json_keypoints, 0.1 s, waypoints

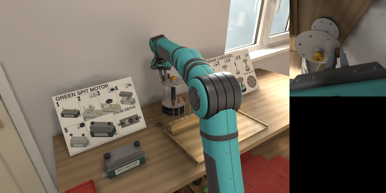R 862 -145 221, 22 -20 -95, 67 74 0, 14. Base. Camera -115 295 651, 85 -27 -46, -34 -94 -8
{"arm": {"points": [836.1, -120.8, 335.9, 851.2, -157.6, 221.4, 873.5, -132.6, 221.3]}, "base": [0.0, 0.0, 0.000]}

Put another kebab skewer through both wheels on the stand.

{"arm": {"points": [835.8, -119.8, 334.4, 855.8, -152.5, 220.3, 869.2, -137.7, 220.2]}, "base": [0.2, 0.5, 0.000]}
